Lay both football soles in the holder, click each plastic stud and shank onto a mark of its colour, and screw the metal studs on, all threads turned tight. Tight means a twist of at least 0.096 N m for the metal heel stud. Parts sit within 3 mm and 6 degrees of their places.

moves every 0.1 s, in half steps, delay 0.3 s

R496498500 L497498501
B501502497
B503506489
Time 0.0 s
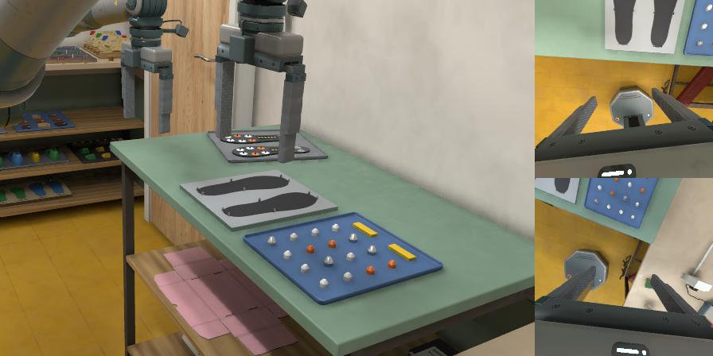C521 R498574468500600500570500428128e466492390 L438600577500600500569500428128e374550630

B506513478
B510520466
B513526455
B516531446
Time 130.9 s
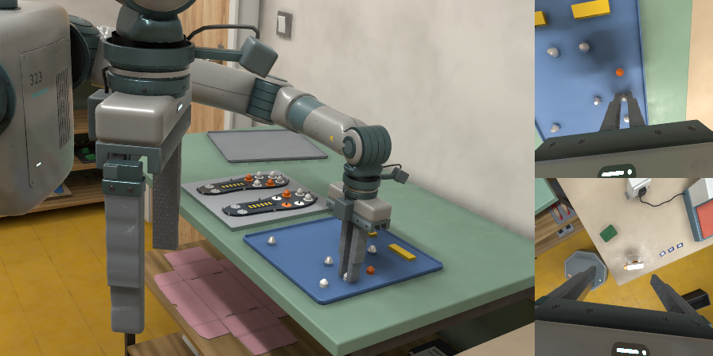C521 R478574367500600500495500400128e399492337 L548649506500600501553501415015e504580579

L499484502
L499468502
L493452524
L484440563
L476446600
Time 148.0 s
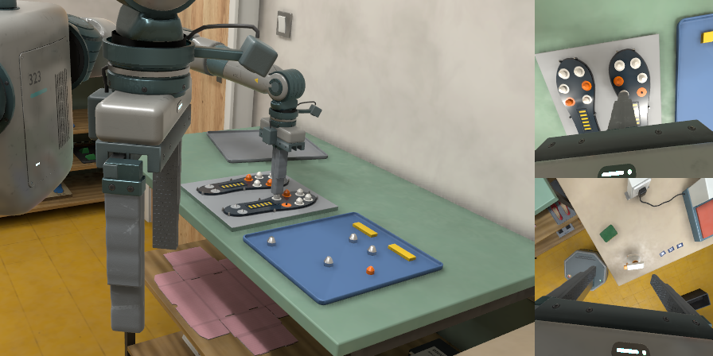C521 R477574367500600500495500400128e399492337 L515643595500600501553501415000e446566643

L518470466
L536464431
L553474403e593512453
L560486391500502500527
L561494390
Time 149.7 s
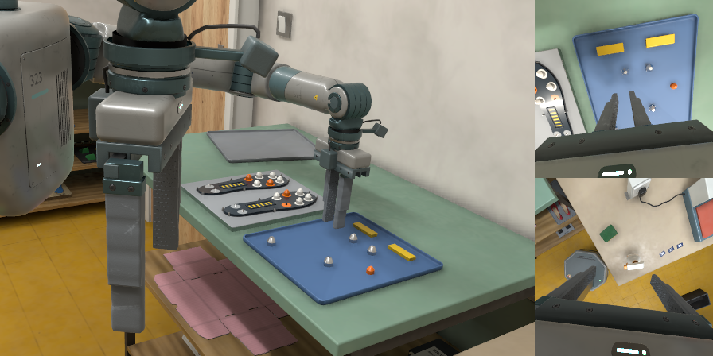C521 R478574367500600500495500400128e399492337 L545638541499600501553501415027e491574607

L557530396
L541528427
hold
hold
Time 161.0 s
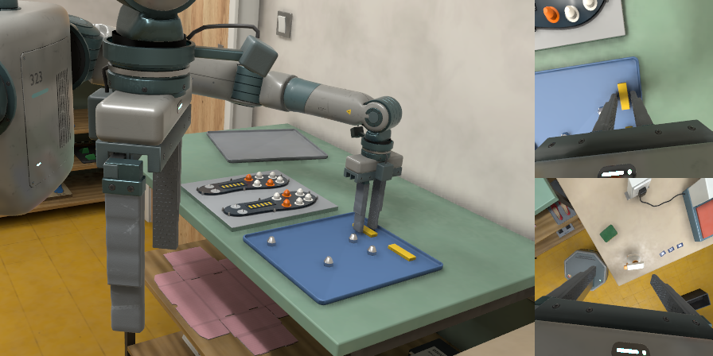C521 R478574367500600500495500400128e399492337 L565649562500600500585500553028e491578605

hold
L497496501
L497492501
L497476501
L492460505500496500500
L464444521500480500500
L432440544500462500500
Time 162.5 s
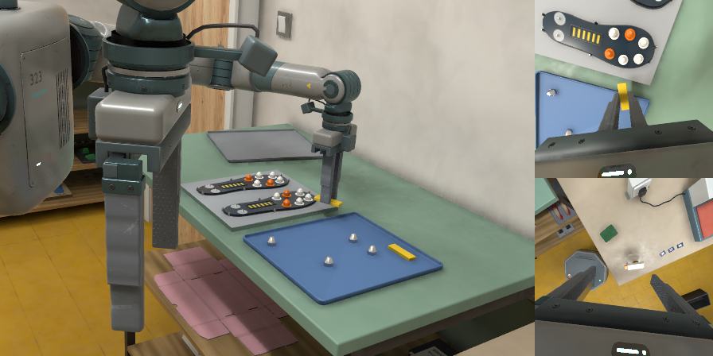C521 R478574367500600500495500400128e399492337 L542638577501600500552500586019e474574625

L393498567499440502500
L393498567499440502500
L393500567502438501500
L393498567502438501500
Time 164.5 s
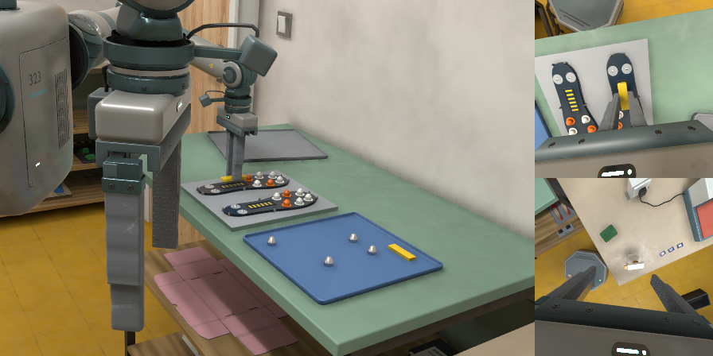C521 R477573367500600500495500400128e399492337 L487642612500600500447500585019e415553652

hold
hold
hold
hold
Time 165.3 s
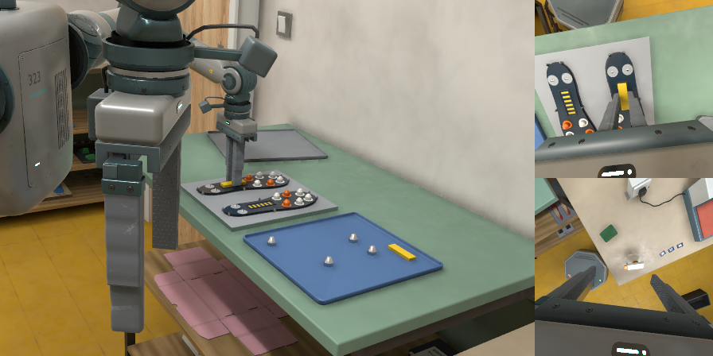C521 R477574367500600500495500400128e399492337 L487645612500600500447500585020e416554651

L498498499
L498488499
L498478499
L498476499
L498482499500500500474
L497492501
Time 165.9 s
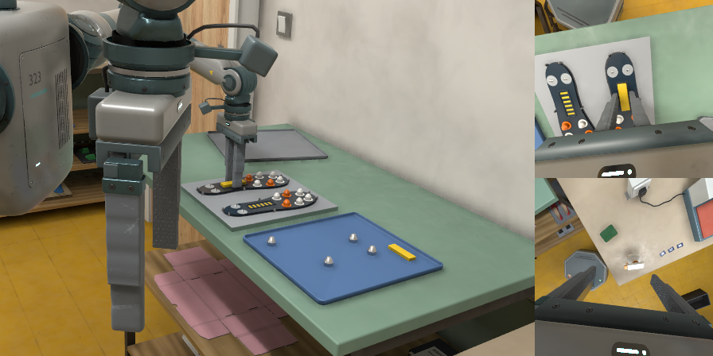C521 R478574367500600500495500400128e399492337 L487646612500600500447500585026e416554651

L499498502
L499504502
L498508499
L498516499
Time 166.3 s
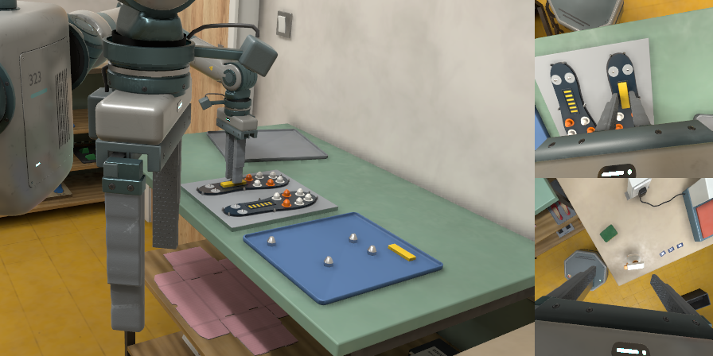C521 R477573367500600500495500400128e399492337 L487643611500600500447500585026e415554651

L498524499
L497530501
L497538501
L497540501
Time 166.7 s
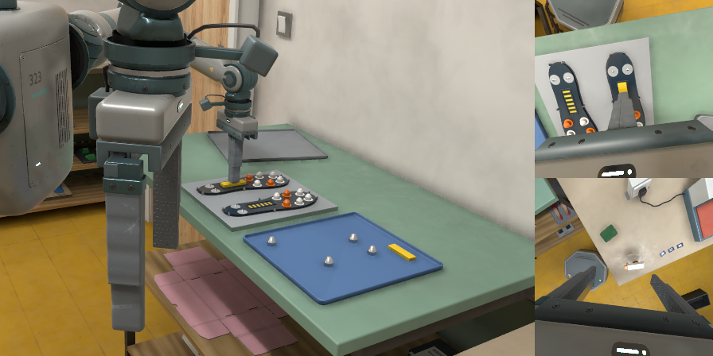C521 R478573367500600500495500400128e399492337 L487644612500600500447500585000e415554651

L497536501
L497522501
L497510501
L497506501
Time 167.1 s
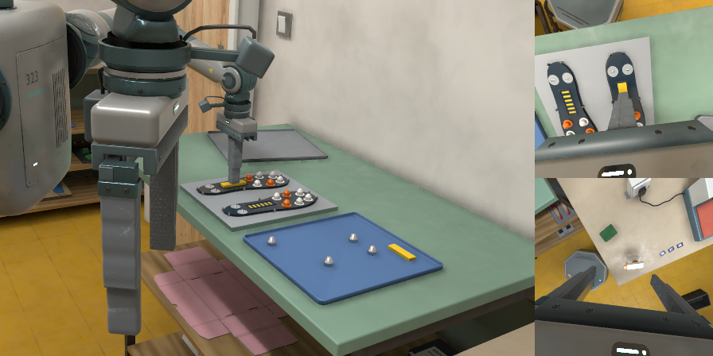C521 R477574366500600501495501400128e399492337 L487645612501600500447500585000e416554651

hold
hold
hold
hold
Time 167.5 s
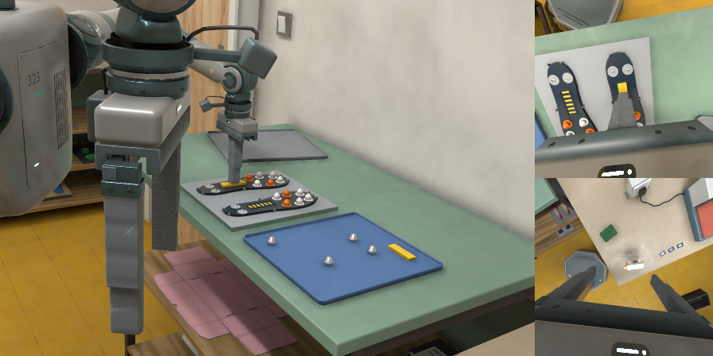C521 R478574367500600500495500400128e399492337 L487645612500600500447500585000e416554651

hold
L498488499
L503472495500504500500
L531460474500516500500
L563458449500532500500
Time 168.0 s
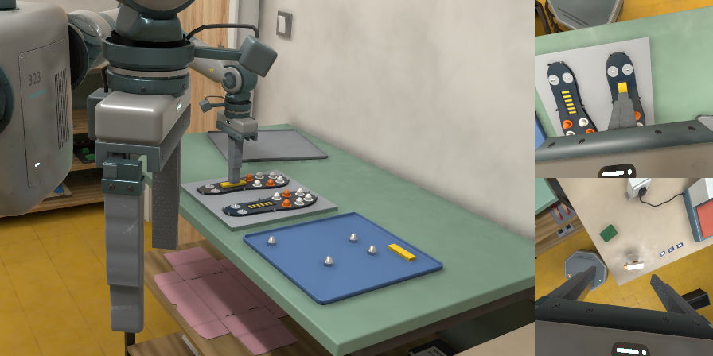C521 R477574367500600500495500400128e399492337 L487645612500600500447500585000e416554651

L589472425500544500500
L600484418500548500531e624560471
L604494415500550500500e629554463
L601498416500550500500
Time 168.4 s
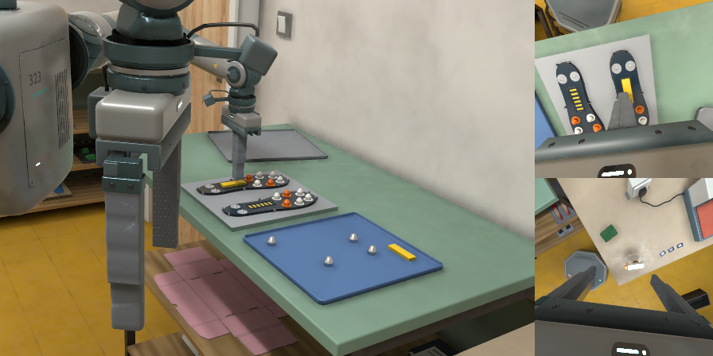C521 R477573367500600500495500400128e399492337 L491640609500600500453500588000e420556651

L599498415501550498500
L599498415499550497500
L601498416499550497500
L603498417500548500500
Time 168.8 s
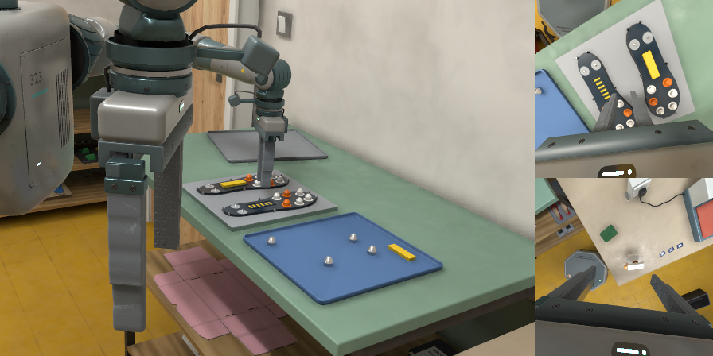C521 R478573367500600500495500400128e399492337 L508638595499600500480500598031e440566646

L603498417500548500500
L601498416501550498500
L601498416499550497500
L601498416499550497500e599506412
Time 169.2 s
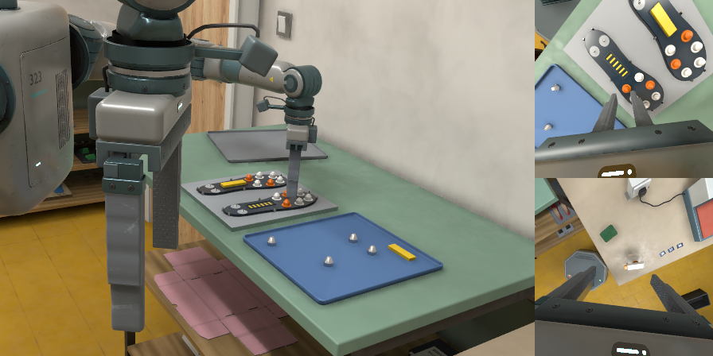C521 R478573367500600500495500400128e399492337 L525638581500600500508501600031e460572636

L600498418499550497500
L601498416501550498500
L600498418501550498500
L601498416501548498500
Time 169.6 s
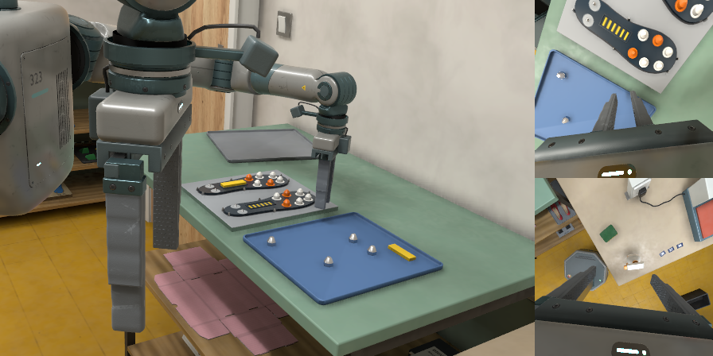C521 R478574367500600500495500400128e399492337 L542638568499600499536501593031e477575622

L602498419499548497500
L602504419499548497500
L602518419499550497500
L595530422499548497500
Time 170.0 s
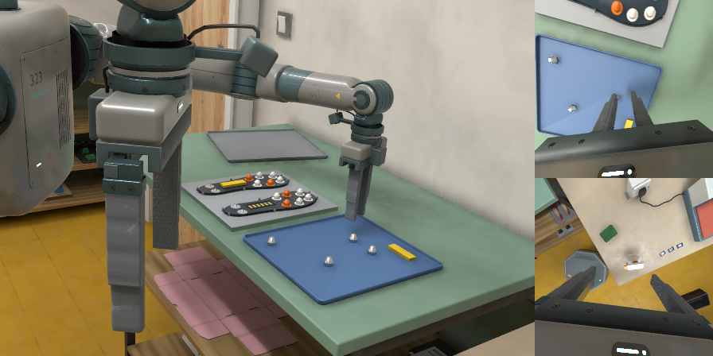C521 R478574367500600500495500400128e399492337 L559638554499600500560501580031e492575606

L568528445501534498500
hold
L511506493
hold
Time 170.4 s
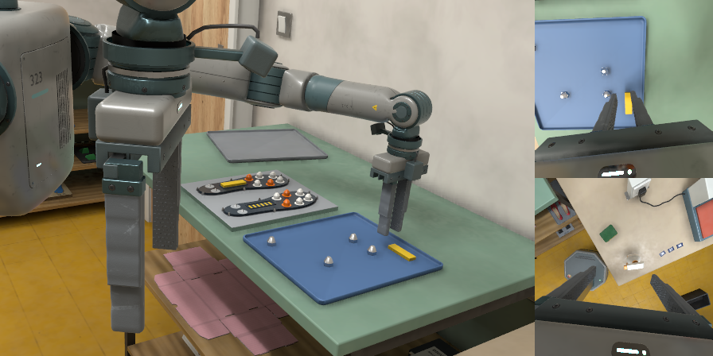C521 R478574367500600500495500400128e398492337 L576641540499600499580501560031e504574585

hold
hold
L499514502
L500528500498502499500
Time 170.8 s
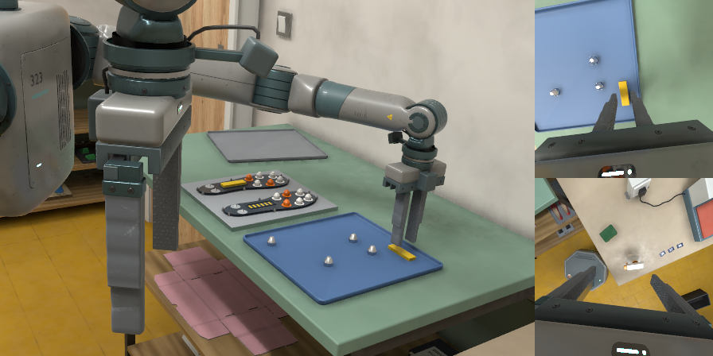C521 R478574367500600500495500400128e398492337 L581643537499600500585501553031e506574577

L499534502
L499528502
L498516503
L497508501500500500469
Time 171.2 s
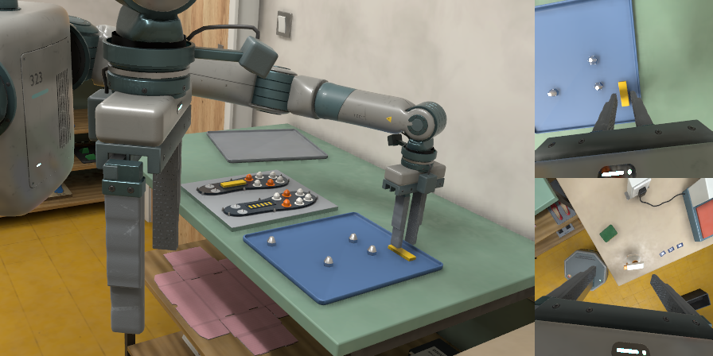C521 R478574367500600500495500400128e398492337 L581645536500600500585500553031e506575577

hold
hold
hold
hold
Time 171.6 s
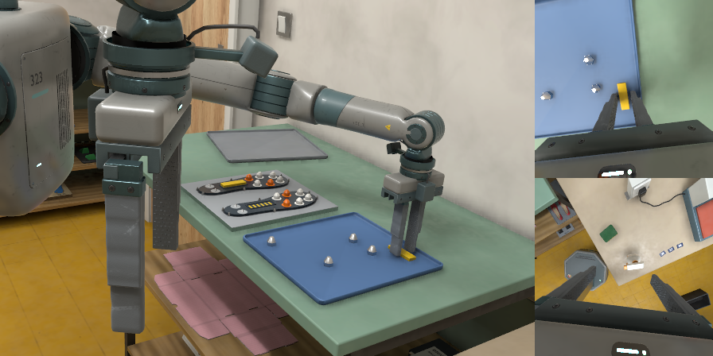C521 R478574367500600500495500400128e398492337 L581649537500600500585500553031e506577577

L498496503
L498492503
L498476503
L492460505500502500500
L461444523500522500500
L424438546500542500500
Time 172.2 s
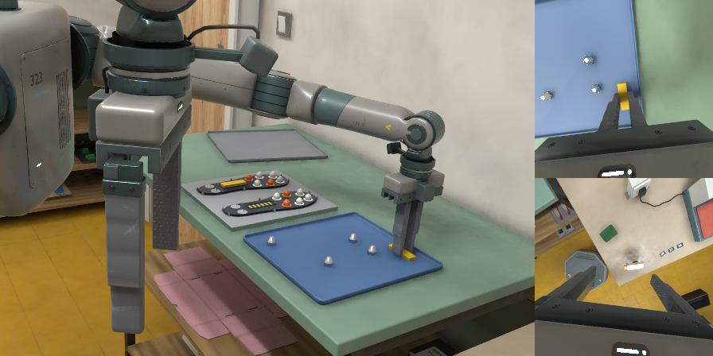C521 R478574367500600500495500400128e398492337 L581648537499600500585501553019e506577577

L397452564500560500500
L383474572499566502500
L380492573499568502500
L380498573499570502500
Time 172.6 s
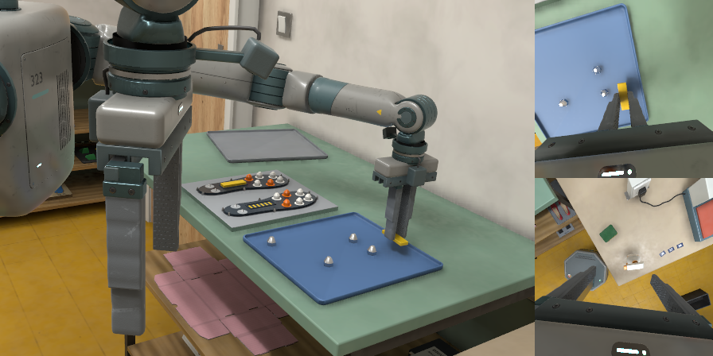C521 R478574367500600501495501400128e398492337 L575640540500600500591499541019e504573584

L381498571499570502500
L380500573501570503500
L378500572500570504500
L380500573501570503500
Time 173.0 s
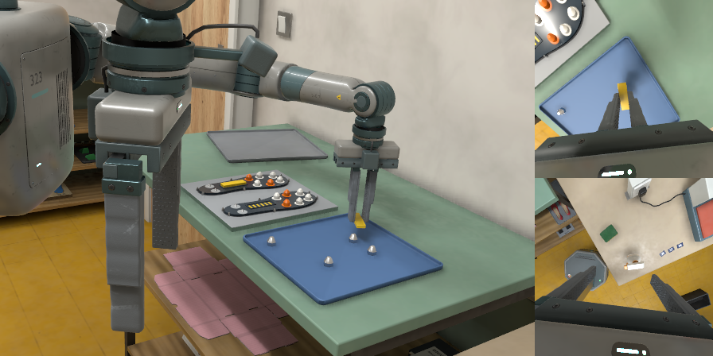C521 R478574367500600500495500400128e398492337 L556638552501600500600499503019e492573605

L380500573501570503500
L380500573501568503500
L381500571501568503500
L381500571499568502500
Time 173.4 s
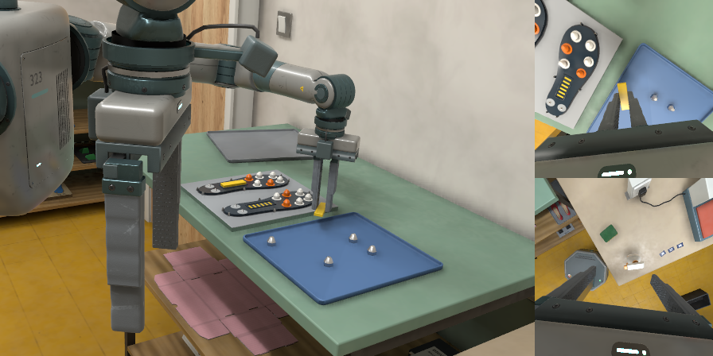C521 R478574367500600500495500400128e399492337 L537638563501600500593499465019e478572622

L381508571499570502500
L388514568499566502500
L419512547501548503500
L454506526
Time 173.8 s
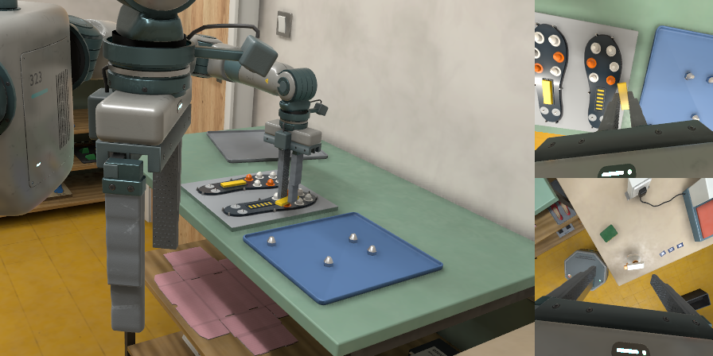C521 R478574367500600500495500400128e399492337 L518638575500600500573500432019e461569635

hold
hold
L498500499500500500500
hold
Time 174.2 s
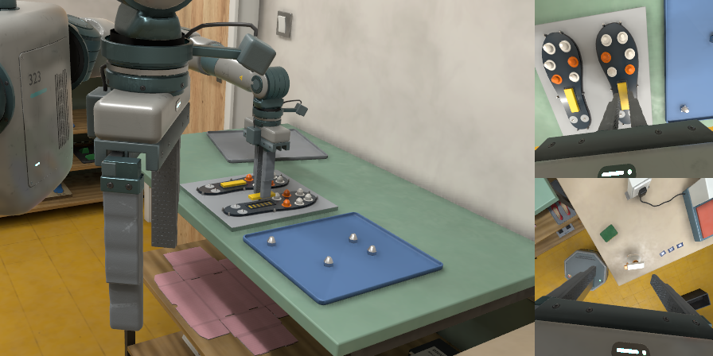C521 R477573367500600500495500400128e399492337 L505640583500600500553500415019e447566643

hold
L498508499
L500518500
L500524500
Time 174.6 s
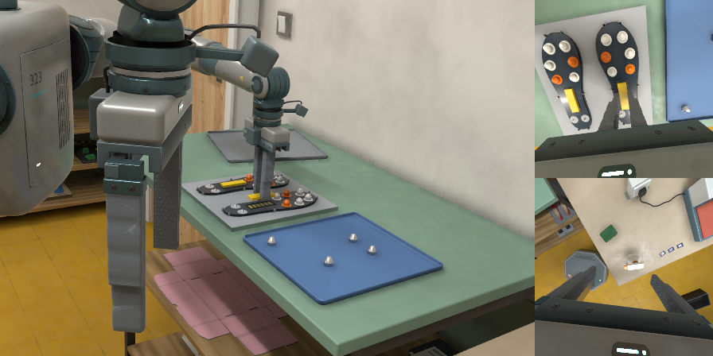C521 R478574367500600500495500400128e399492337 L505640583499600500553501415019e446566643

L500522500
L498518499
L498516499
L497512501
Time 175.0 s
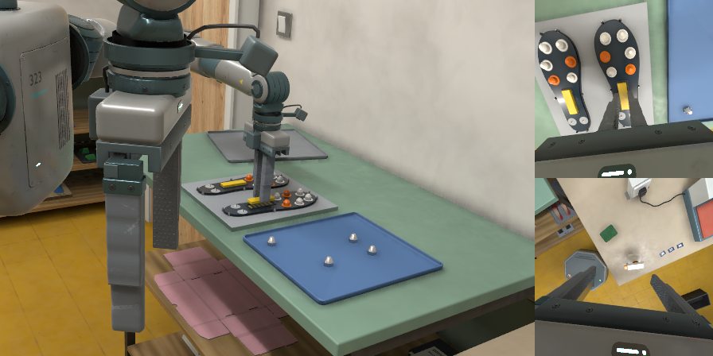C521 R478574367500600500495500400128e399492337 L505643583499600500553501415019e446567643

hold
hold
hold
hold
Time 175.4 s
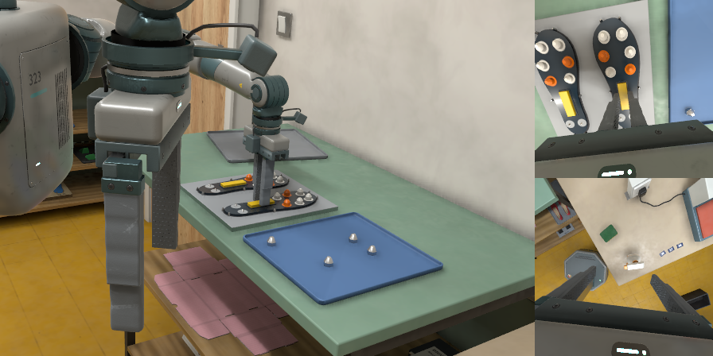C521 R477573367500600500495500400128e399492337 L505645583500600500553500415019e447568643

L497508501500500500510
L497508501500500500507
hold
L500498500500500500497
hold
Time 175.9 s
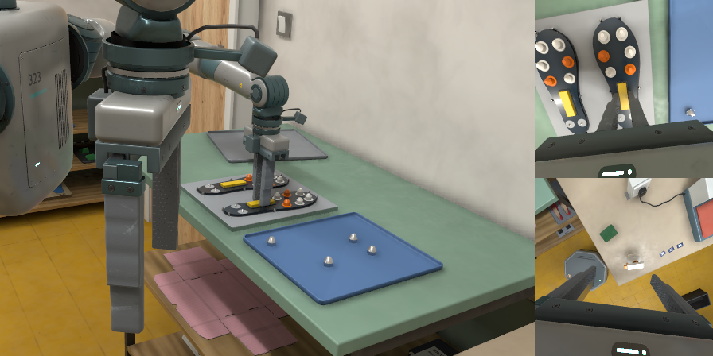C521 R477574367500600500495500400128e399492337 L505645583500600500553501415029e447568643

hold
L497490501500500500496
L497480501500500500508
L497476501
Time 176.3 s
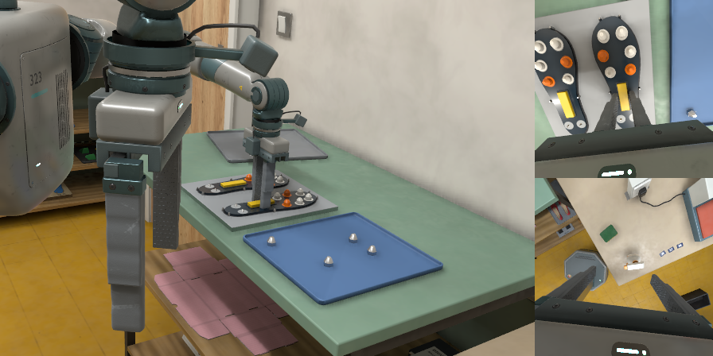C521 R478573367500600500495500400128e399492337 L505646583499600500553501415027e447568643

L498480499
L498488499500500500490
hold
L498500499500500500475
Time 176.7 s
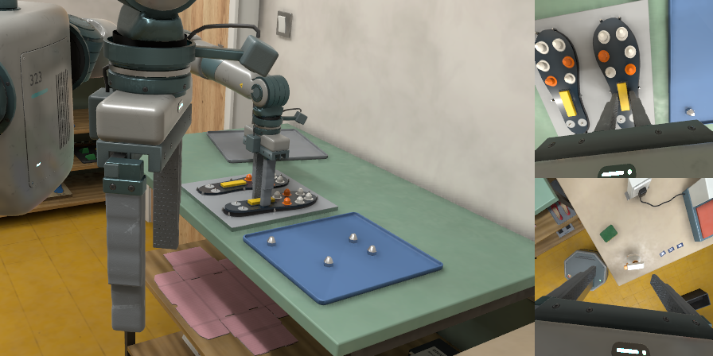C521 R478574367500600500495500400128e399492337 L505644583499600500553501415027e447567643

L497506501
L497512501
L497514501
hold
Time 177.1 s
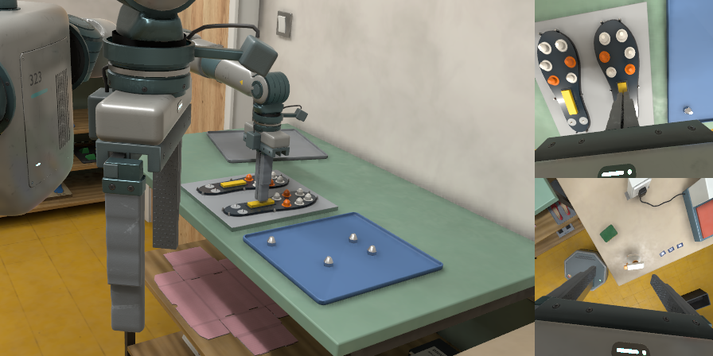C521 R478574367500600500495500400128e399492337 L505643583499600500553501415000e447567643

hold
L500498500
hold
hold
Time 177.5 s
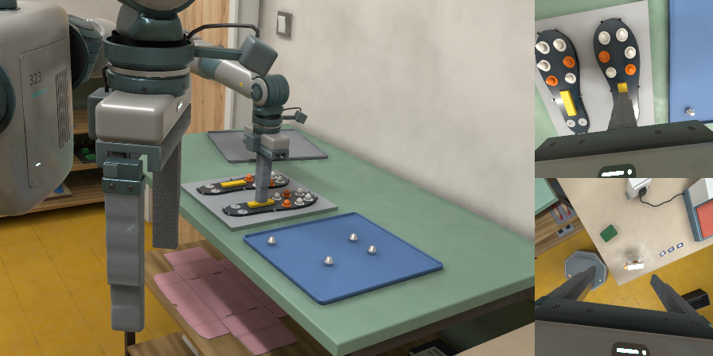C521 R477573367500600500495500400128e399492337 L505644583499600500553501415000e447568643

L497500501
hold
hold
L496508500
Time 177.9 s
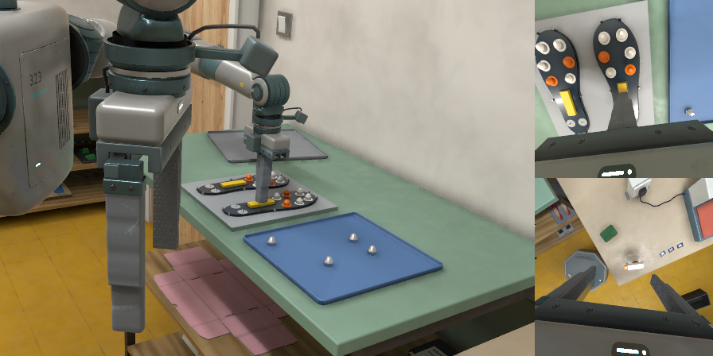C521 R478574367500600500495500400128e399492337 L505644583499600500553501415000e447568643

L496518500
L497528498
L496538500
L496540500
L496538500
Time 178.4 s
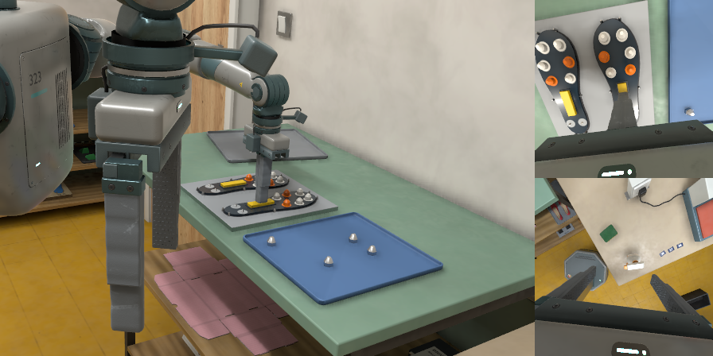C521 R477573367500600500495500400128e399492337 L505644583500600500553501415000e446568643

L496526500
L496510500
L496506500
hold
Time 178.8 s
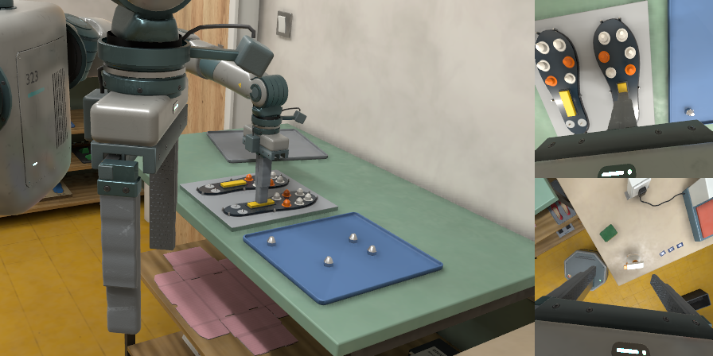C521 R477574367500600501495501400128e399492337 L505645583500600501553500415000e447568643

hold
hold
hold
hold
